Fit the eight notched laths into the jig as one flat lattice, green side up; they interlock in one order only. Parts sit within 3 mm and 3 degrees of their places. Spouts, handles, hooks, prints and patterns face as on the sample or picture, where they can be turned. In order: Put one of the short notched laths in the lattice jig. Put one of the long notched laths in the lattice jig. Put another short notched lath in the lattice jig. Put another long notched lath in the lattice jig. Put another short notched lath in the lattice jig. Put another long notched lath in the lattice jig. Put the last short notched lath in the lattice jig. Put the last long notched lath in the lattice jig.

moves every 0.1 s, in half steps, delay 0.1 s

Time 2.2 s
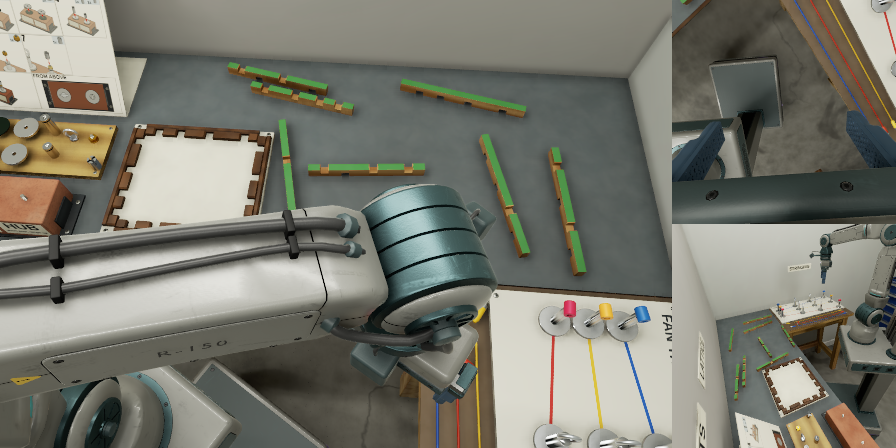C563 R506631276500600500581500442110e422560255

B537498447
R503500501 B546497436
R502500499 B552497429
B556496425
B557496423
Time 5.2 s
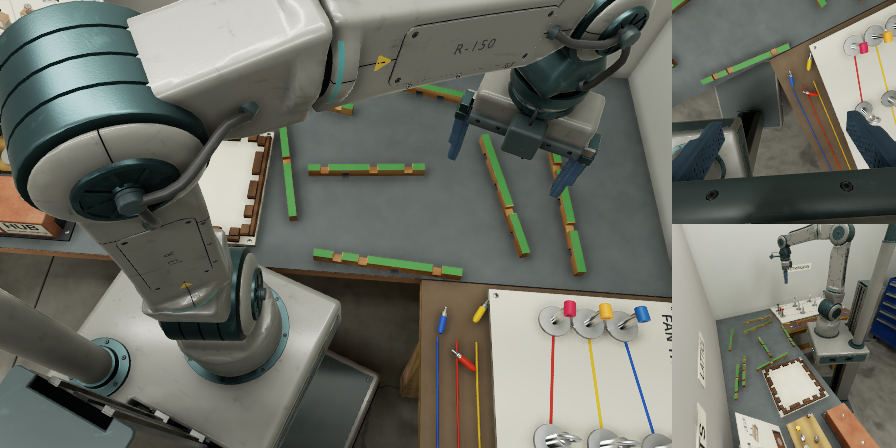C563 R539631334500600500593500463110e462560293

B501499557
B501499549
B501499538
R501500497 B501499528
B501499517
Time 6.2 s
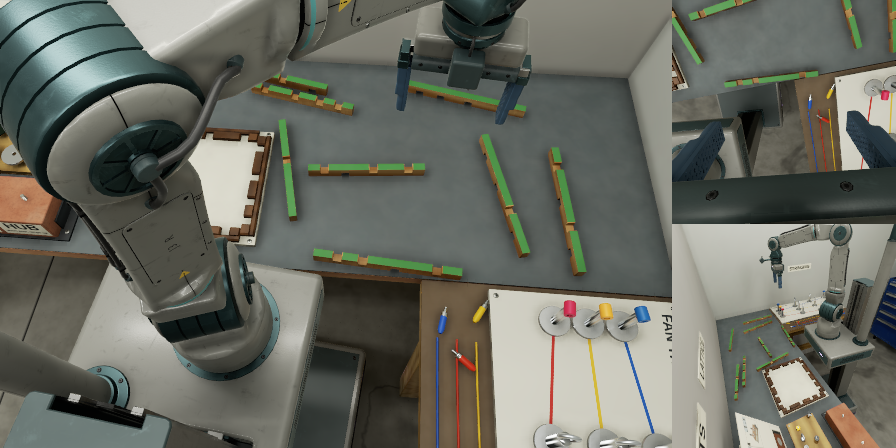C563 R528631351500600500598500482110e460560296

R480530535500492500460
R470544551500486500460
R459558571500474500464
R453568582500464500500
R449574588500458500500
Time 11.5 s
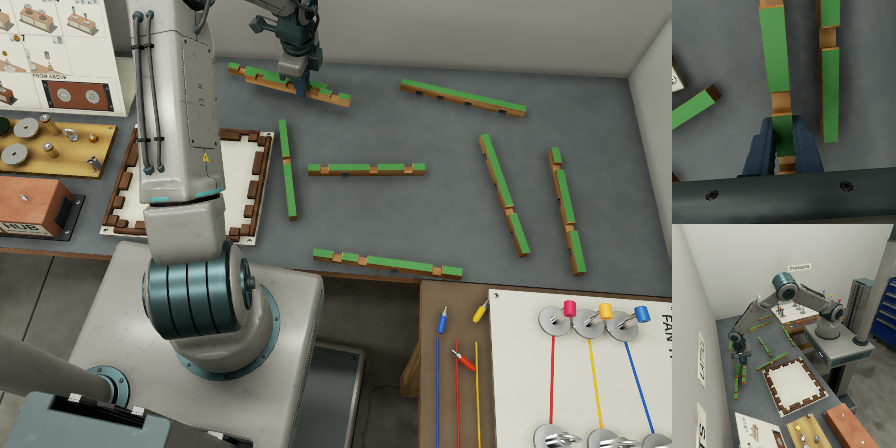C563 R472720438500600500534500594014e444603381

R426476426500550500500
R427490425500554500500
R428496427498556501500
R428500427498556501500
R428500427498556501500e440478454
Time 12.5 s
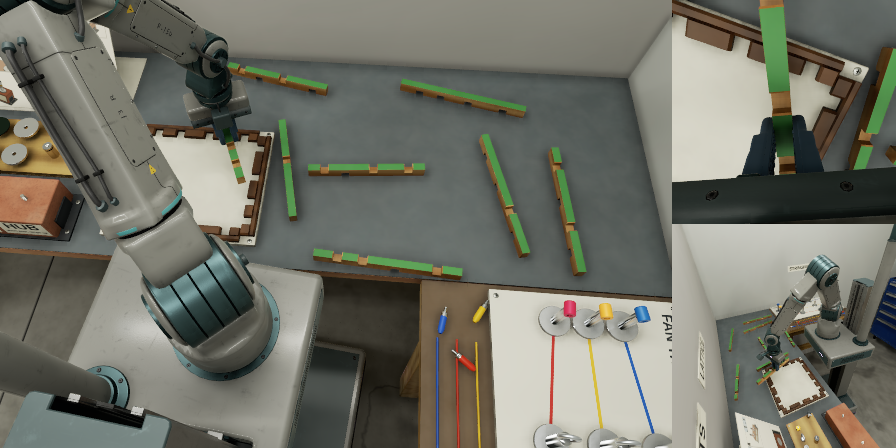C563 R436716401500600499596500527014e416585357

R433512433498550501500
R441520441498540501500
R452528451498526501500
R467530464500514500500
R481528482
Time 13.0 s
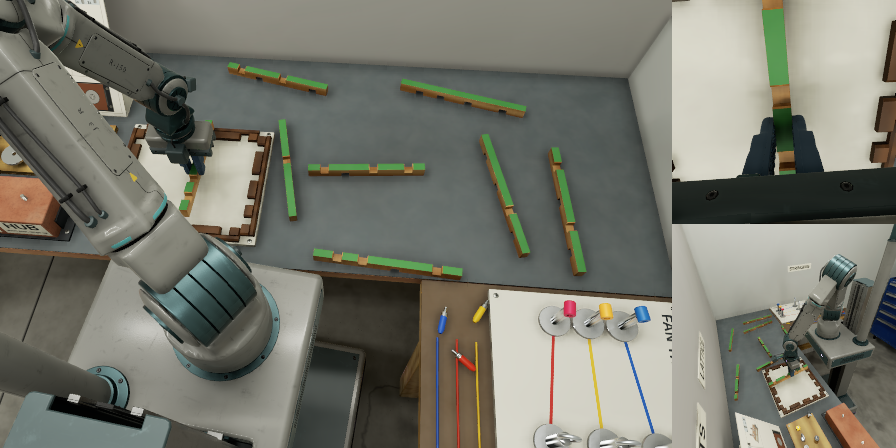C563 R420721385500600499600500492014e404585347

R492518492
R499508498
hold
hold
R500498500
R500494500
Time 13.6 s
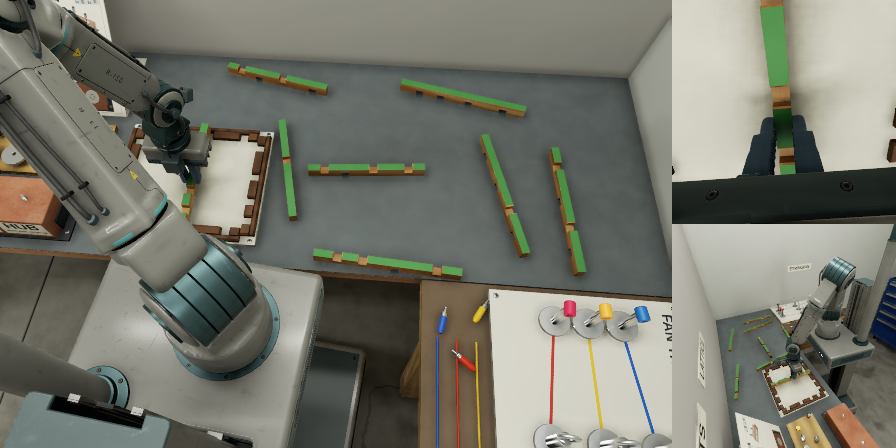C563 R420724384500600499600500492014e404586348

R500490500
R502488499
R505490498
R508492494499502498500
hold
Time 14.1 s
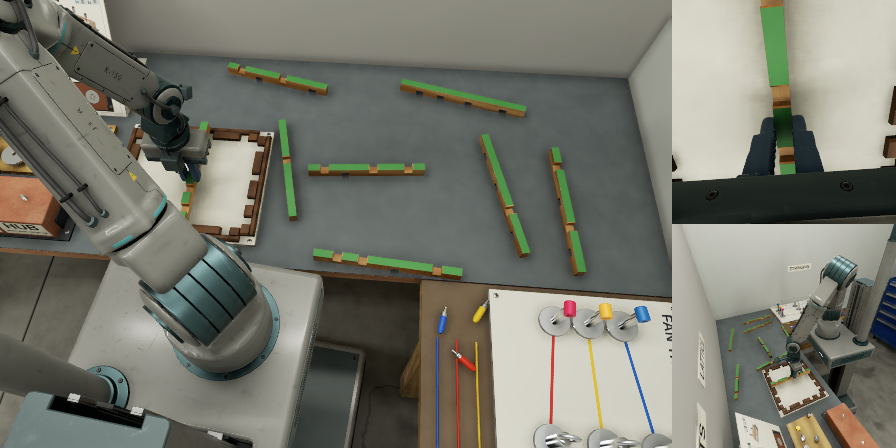C563 R420722384500600499600500492014e404585347

hold
hold
hold
R500502500
R500504500500498500500
R500508500
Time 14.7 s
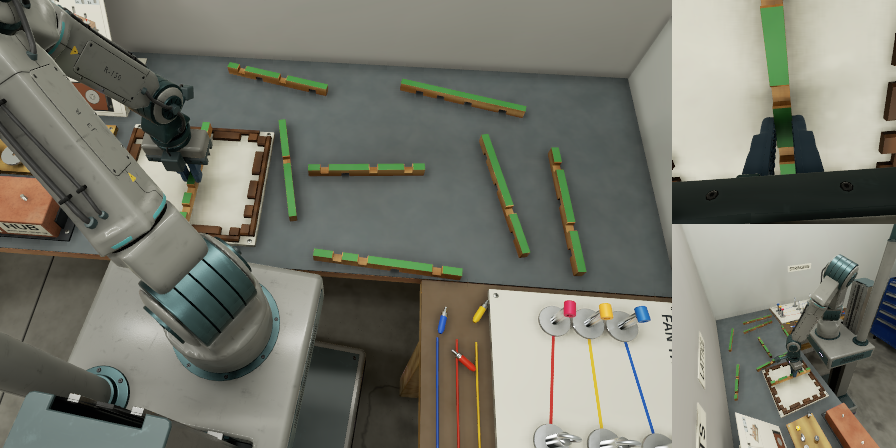C563 R421721383501600499600499491014e404585346

R500510500
R500510500
R502510499
R502512499
R502514499
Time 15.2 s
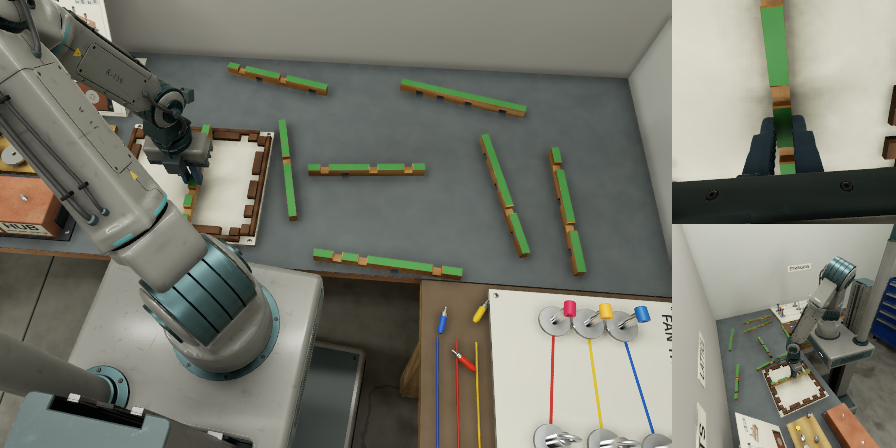C563 R421724383501600499600499492014e404586348

R501512502502500499500
hold
hold
hold
R500500500500500500517
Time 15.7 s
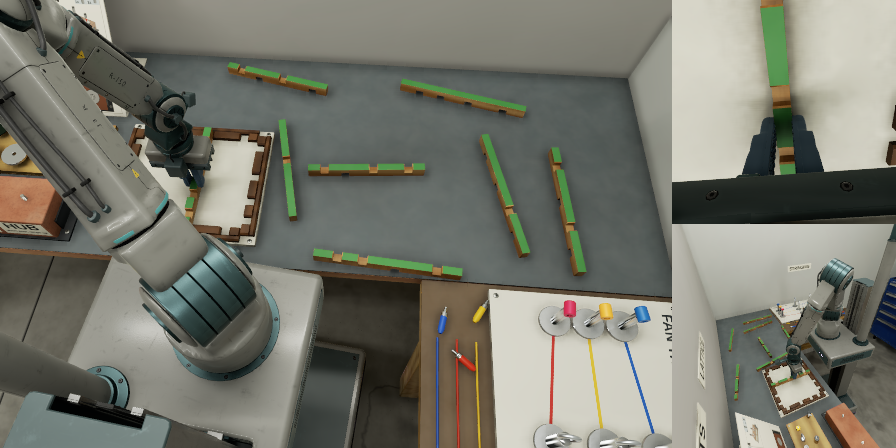C563 R421726383501600499600499492014e404587350

hold
hold
hold
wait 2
R500490500e492496488
R503476501
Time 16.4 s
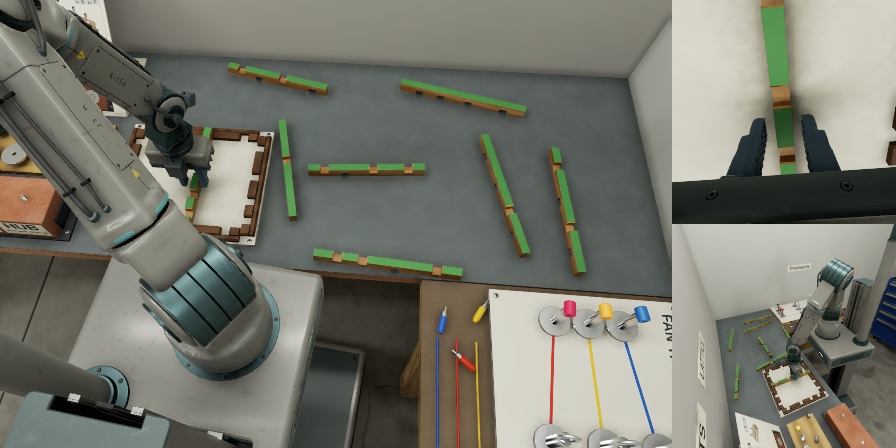C563 R421726383501600499600499492031e404587350

R514460502500502500500
R534450507500504500500
R566456516500514500500
R597470521500526500500
R611484519500538500500e539500533
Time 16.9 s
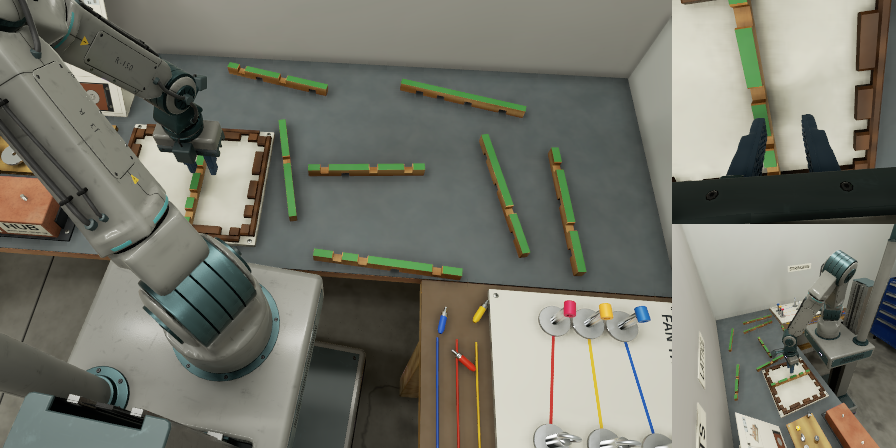C563 R430716385501600499599499485031e407582345

R609492513500544500500
R603496505500546500500
R602500498500548500500
R601500490500548500500
R597500483499548498500e537510534
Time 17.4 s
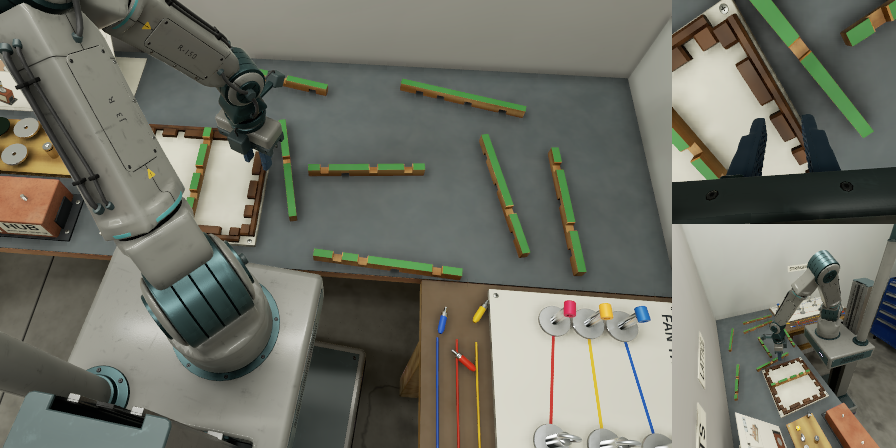C563 R456714387500600499586500448031e418582354

R593500478499548498500e536512532
R590500471500550500500e540510530
R589500463502550499500e546506525
R587500455502550499500e547506523
R582500448500548500500e551506521
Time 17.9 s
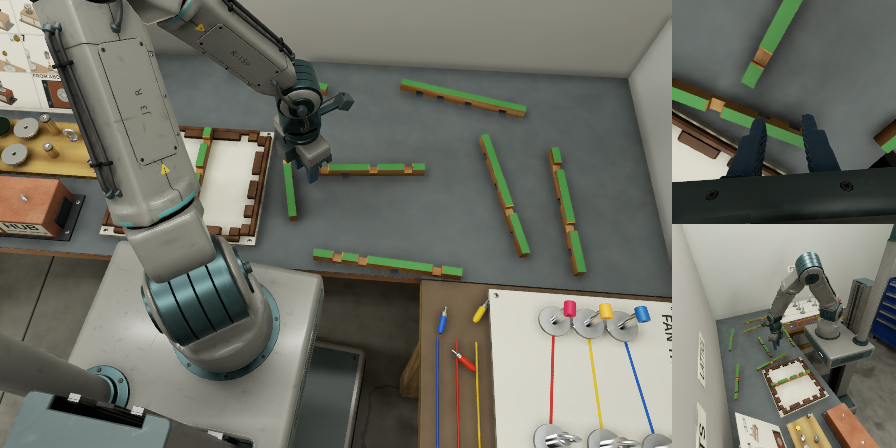C563 R480714380500600500556500417031e429584362

R577500442500548500500
R574500434499548498500
R571502427499548498500
R566502422500548500500
R562504418500546500500e567508512
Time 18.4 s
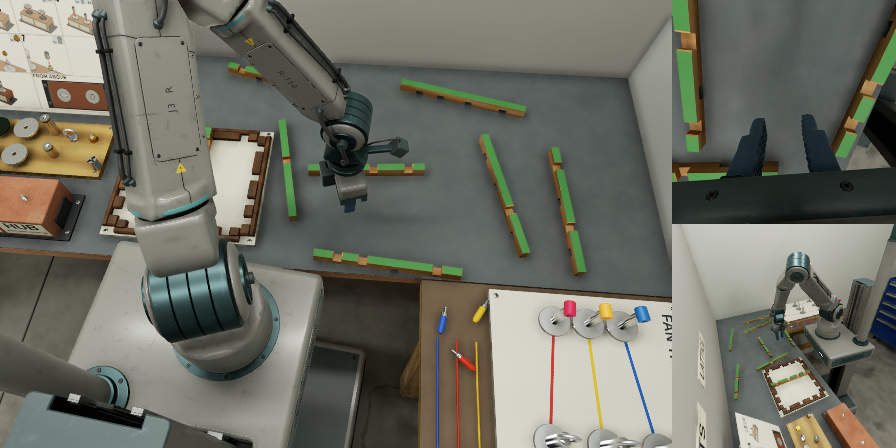C563 R498714364500600500516500401031e443585366

R556508414500540500500e568512511
R550514416500534500500e573514511
R541518425500524500500
R532520440499514498500
R518522461499506498500
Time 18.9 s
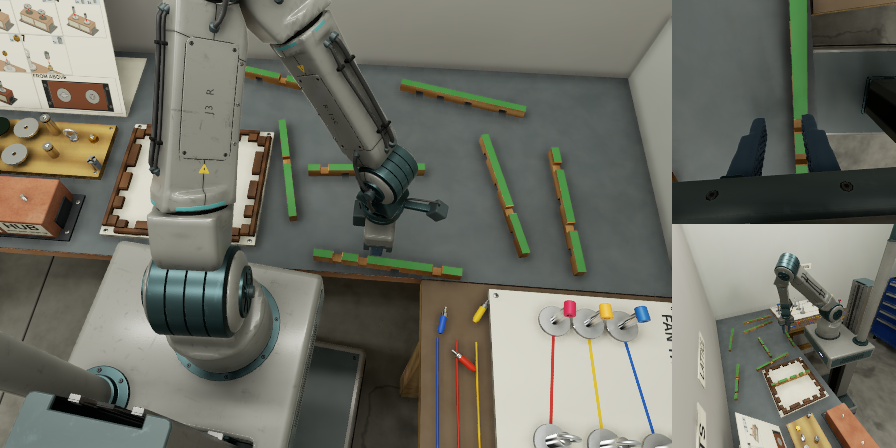C563 R511717344500600500486500401031e462588368

R507520482
R502512495
hold
hold
hold
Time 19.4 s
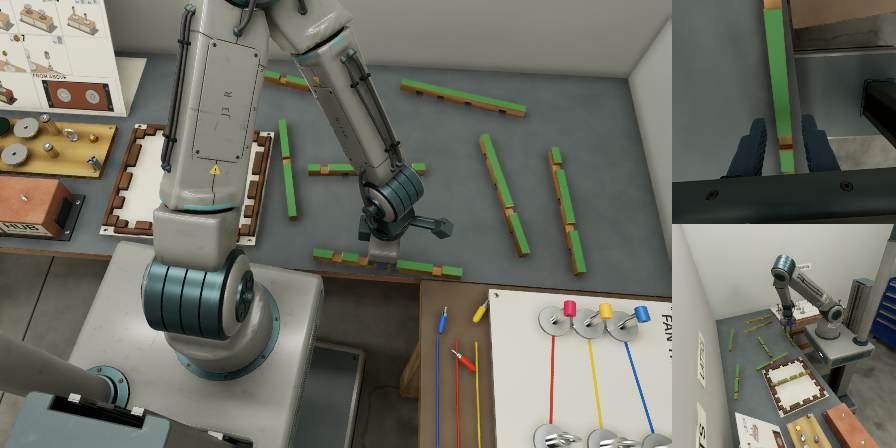C563 R512721340501600500485500401031e469591369

hold
R499512503
R497526503500502500500
R499540503
R500544500
R500540500
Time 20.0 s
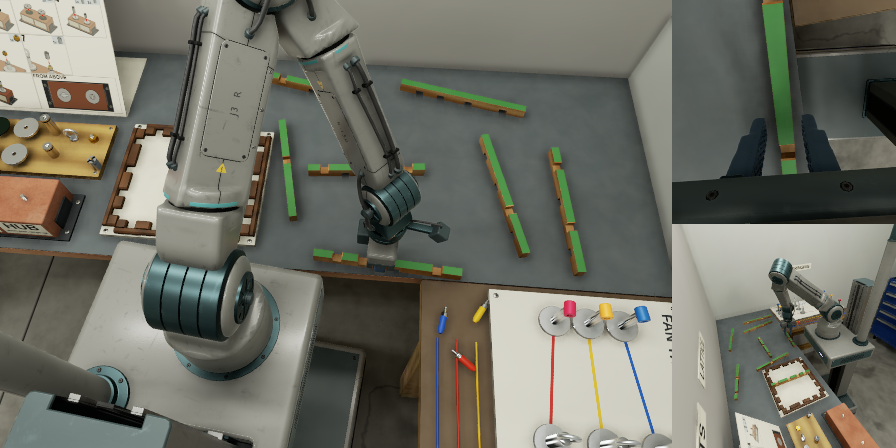C563 R512726341501600499484499401031e472594372

R500530500
R500516500
hold
hold
hold
R500500500500500500469
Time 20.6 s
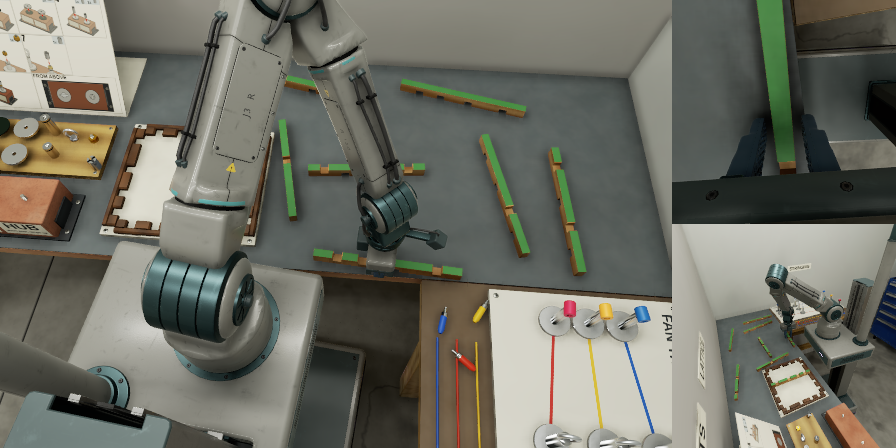C563 R512731340501600499484500401031e475600376

hold
hold
hold
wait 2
R500494500
R500482500
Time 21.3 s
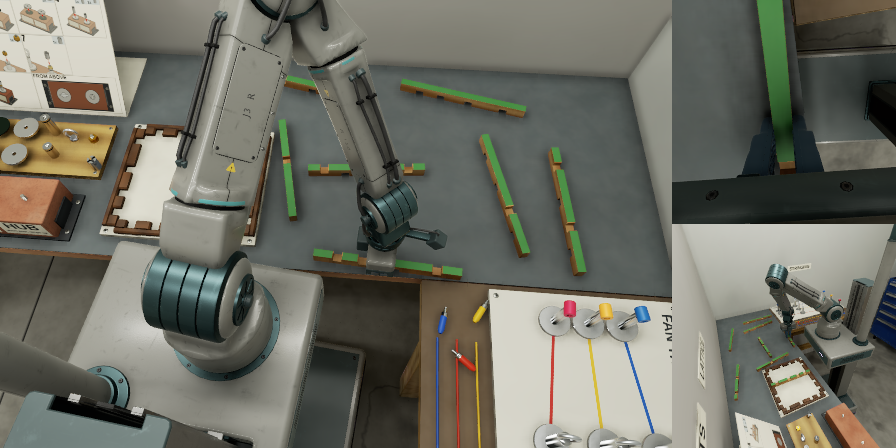C563 R512731340501600499484500401014e475600376

R500464504e475466483
R498442514e455448472
R486436541e428446471
R472444580e402458482
R458462613498498501500e389482497
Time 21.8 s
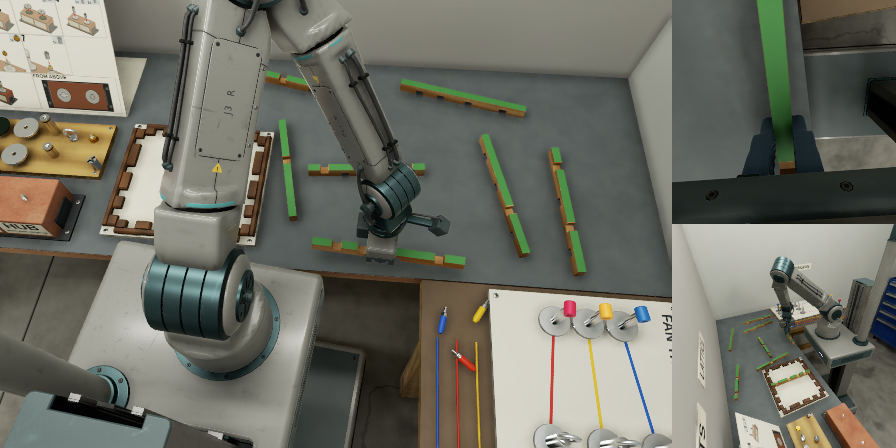C563 R511721344501600500484500401014e467591370

R449476626e391498505
R440486625500498500500e398510506
R431492620e403514504
R418496615501498502500e408516499
R407500605501498502500e410518494
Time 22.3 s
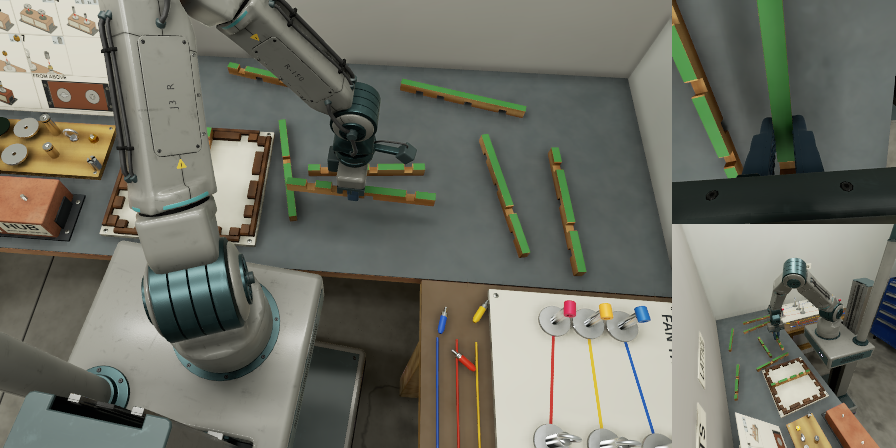C563 R498715374501600499486499401014e440590371

R395500588e410514485
R382500570502498499500e409508473
R371498549500496500500e410500461
R364500528e414496449
R362500504501496502500e418492438
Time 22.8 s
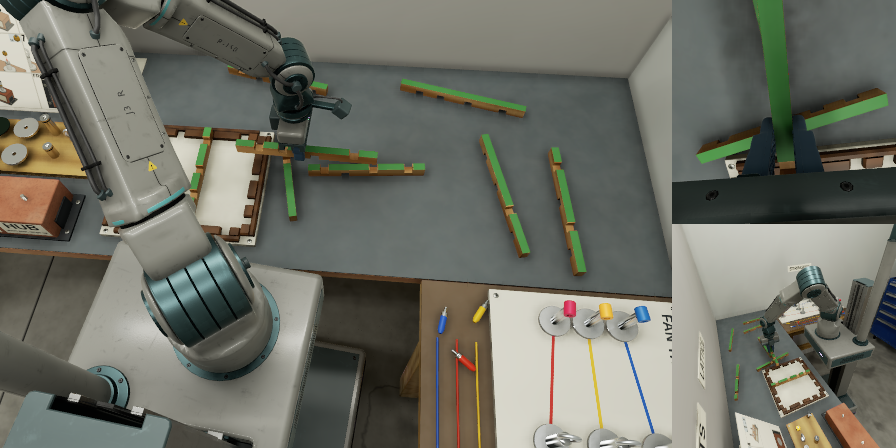C563 R471715395501600499488499401014e416593366

R363500482e424488427
R365500466e431484419
R368502454500498500500e438484414
R377506445e445486415
R388510440e454490422
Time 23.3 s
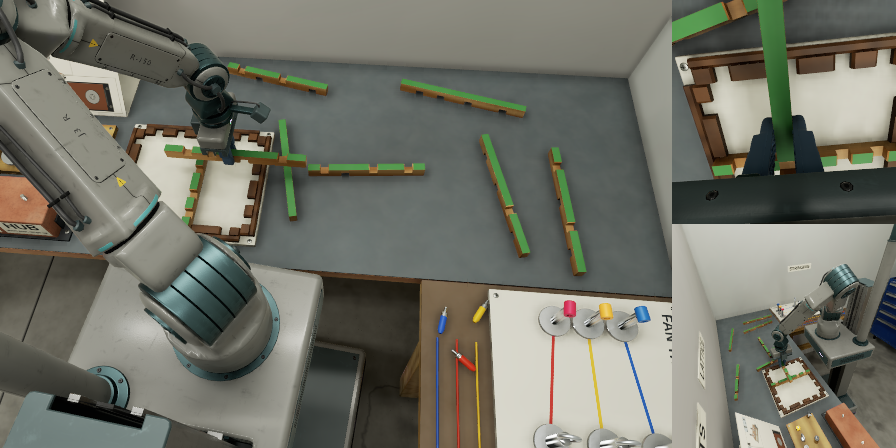C563 R436715390501600500490500400014e397591347

R406514446e463496436
R425516454e471500449
R448518466e480506470
R471518480e486508489
R488514492e494506501
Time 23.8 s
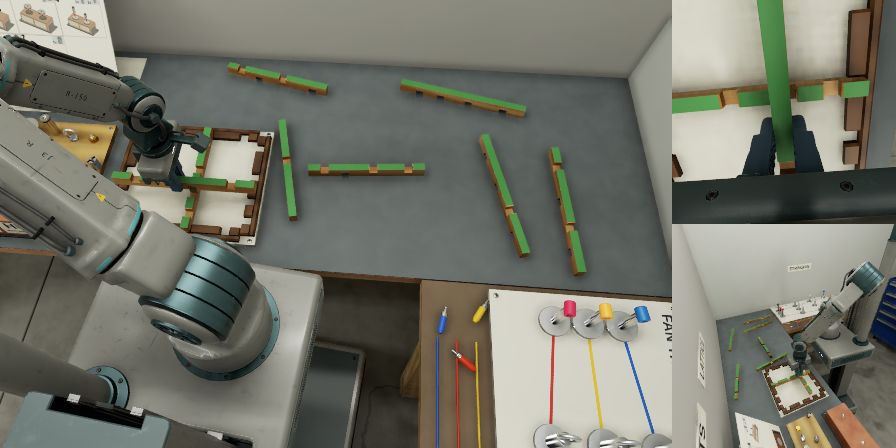C563 R414719378501600500491500400014e388590332

Re497504503
R500502500500498500500
hold
hold
hold
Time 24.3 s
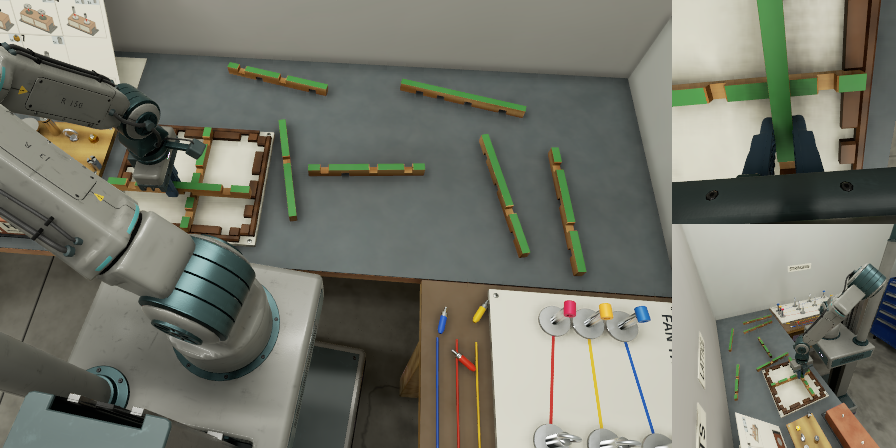C563 R413721377501600500492500400014e386591332

R502504499
R503508501
R501512502
R501512502
R500510500
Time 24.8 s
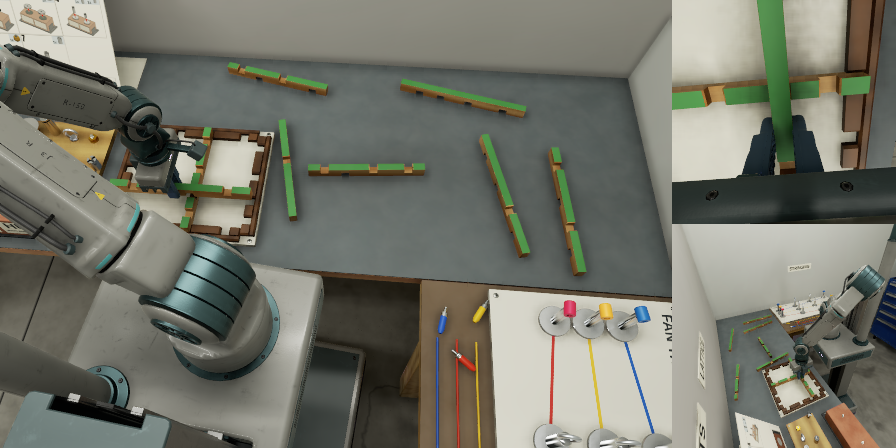C563 R413723377501600500492500400014e386592333

R501510502
R500512500
R500512500
R500512500
R500512500
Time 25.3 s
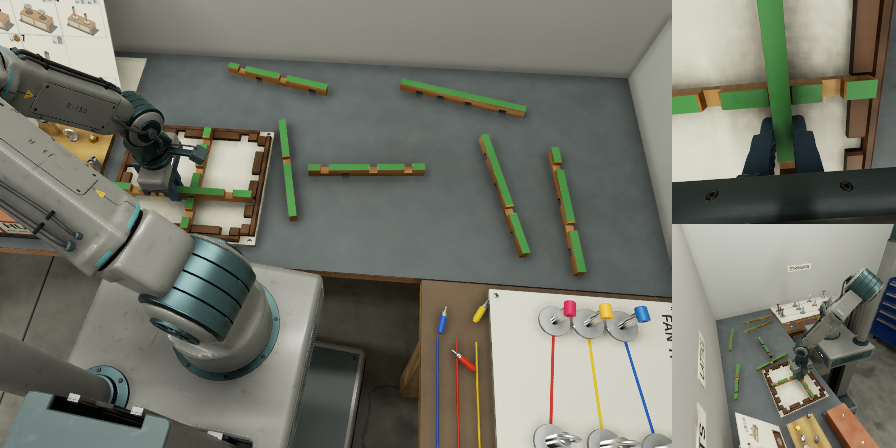C563 R413726377501600500492500400014e385594336

R500512500
R500512500
R502510499
R500506500
R500502500
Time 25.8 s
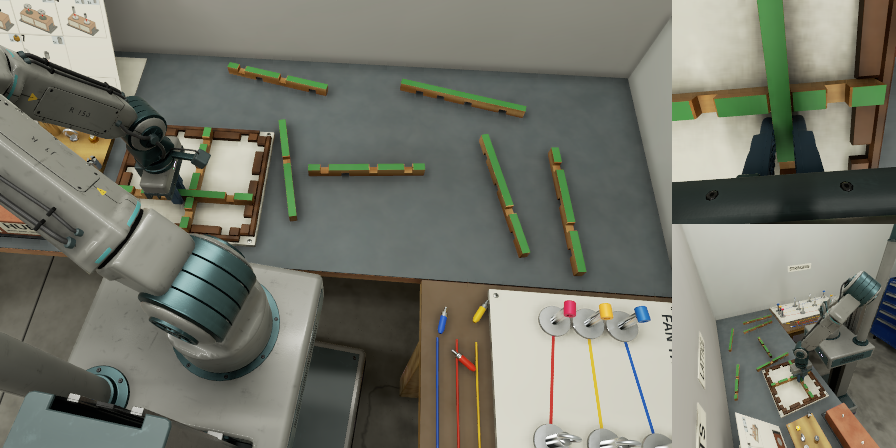C563 R413729377501600500491500400014e385596338

hold
hold
R500500500498500501517
hold
hold
hold
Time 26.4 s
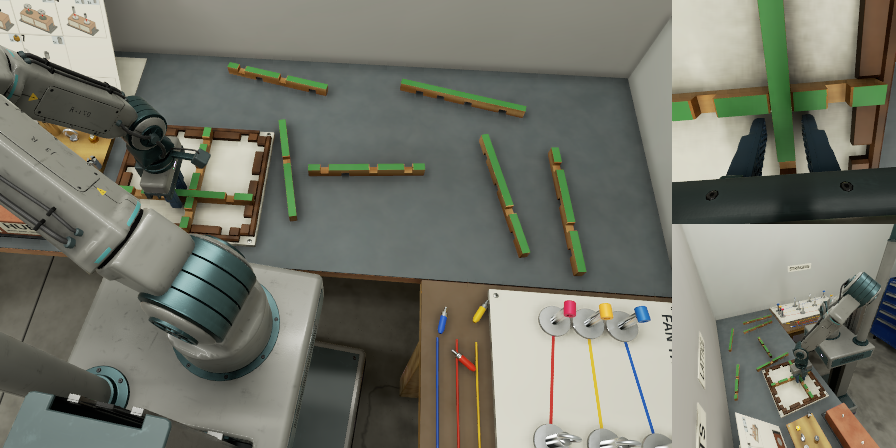C563 R413729377501600499492499400031e385596338

hold
hold
R502488499
R503474501
R511452506e513470470
R526438515e521464473
